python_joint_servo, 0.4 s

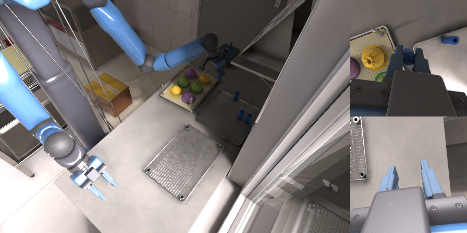R joints 7 -2 131 4 -94 -5, 500 -248 146, 57 1 -82, 0 -100 -1, 42. L joints 29 23 99 -13 -100 26, 533 523 133, 21 37 -90, 86 -51 0, 21. Torso joints 736. Base. Camera 821 -302 848, -35 50 -79, 82 57 -1
right.servo_j([0.116, -0.033, 2.289, 0.073, -1.649, -0.080])
right.gripper.move(0.042)
left.servo_j([0.506, 0.398, 1.728, -0.224, -1.738, 0.451])
left.gripper.move(0.021)
torso.move(0.736)
base.move(0.000, 0.000, 0.000)

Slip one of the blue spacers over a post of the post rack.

right.servo_j([0.117, -0.032, 2.288, 0.073, -1.649, -0.081])
left.servo_j([0.662, 0.414, 1.756, -0.168, -1.756, 0.312])
left.gripper.move(0.016)
